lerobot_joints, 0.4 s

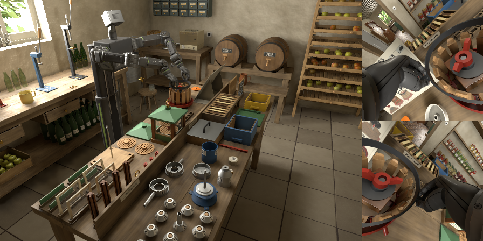R joints 91 6 -108 87 52 -72 95, 557 62 203, 1 0 -100, 100 -4 1, 6, tips 12 30 104, 20 48 105, 5 49 105, -9 36 47, -18 35 43. L joints 104 56 -125 107 51 -46 72, 558 264 203, 0 0 -100, -100 -1 0, 6, tips 13 -31 104, 21 -50 105, 7 -50 104, -9 -36 47, -18 -35 43. Torso joints 835. Base. Camera 1452 -1573 907, -40 78 -47, 89 45 -2
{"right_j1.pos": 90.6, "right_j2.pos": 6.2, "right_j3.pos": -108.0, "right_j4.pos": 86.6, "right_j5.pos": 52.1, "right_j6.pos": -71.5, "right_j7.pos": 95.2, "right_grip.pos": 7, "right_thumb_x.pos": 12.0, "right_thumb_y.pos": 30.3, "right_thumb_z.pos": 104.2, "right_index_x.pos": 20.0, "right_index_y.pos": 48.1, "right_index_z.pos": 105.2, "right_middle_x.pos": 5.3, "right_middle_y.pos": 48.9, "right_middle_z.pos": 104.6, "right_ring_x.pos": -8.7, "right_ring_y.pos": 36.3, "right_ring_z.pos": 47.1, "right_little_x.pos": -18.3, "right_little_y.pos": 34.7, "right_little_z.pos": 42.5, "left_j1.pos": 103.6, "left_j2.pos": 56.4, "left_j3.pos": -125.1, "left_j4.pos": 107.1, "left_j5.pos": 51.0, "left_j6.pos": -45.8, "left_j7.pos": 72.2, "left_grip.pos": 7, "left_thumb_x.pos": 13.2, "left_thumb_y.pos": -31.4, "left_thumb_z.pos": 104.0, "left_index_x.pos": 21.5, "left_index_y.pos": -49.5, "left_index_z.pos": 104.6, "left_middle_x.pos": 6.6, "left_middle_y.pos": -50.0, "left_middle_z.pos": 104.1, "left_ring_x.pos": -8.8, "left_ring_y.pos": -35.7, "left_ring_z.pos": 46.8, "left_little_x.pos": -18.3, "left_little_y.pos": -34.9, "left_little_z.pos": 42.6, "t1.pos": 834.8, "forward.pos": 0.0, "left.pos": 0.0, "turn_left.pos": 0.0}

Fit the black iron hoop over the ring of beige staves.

{"right_j1.pos": 89.6, "right_j2.pos": 5.9, "right_j3.pos": -109.1, "right_j4.pos": 86.7, "right_j5.pos": 49.3, "right_j6.pos": -70.9, "right_j7.pos": 96.8, "right_grip.pos": 0, "right_thumb_x.pos": 18.8, "right_thumb_y.pos": 66.6, "right_thumb_z.pos": 82.0, "right_index_x.pos": 15.3, "right_index_y.pos": 26.5, "right_index_z.pos": 93.4, "right_middle_x.pos": 4.3, "right_middle_y.pos": 31.7, "right_middle_z.pos": 94.5, "right_ring_x.pos": -9.0, "right_ring_y.pos": 35.8, "right_ring_z.pos": 47.0, "right_little_x.pos": -18.0, "right_little_y.pos": 34.8, "right_little_z.pos": 42.5, "left_j1.pos": 99.2, "left_j2.pos": 57.0, "left_j3.pos": -121.6, "left_j4.pos": 107.3, "left_j5.pos": 46.6, "left_j6.pos": -46.7, "left_j7.pos": 74.1, "left_grip.pos": 0, "left_thumb_x.pos": 17.8, "left_thumb_y.pos": -66.7, "left_thumb_z.pos": 82.8, "left_index_x.pos": 16.8, "left_index_y.pos": -32.6, "left_index_z.pos": 96.0, "left_middle_x.pos": 3.8, "left_middle_y.pos": -33.3, "left_middle_z.pos": 94.9, "left_ring_x.pos": -8.5, "left_ring_y.pos": -35.5, "left_ring_z.pos": 46.9, "left_little_x.pos": -17.9, "left_little_y.pos": -34.9, "left_little_z.pos": 42.6, "t1.pos": 834.8, "forward.pos": 0.0, "left.pos": -0.1, "turn_left.pos": 0.0}
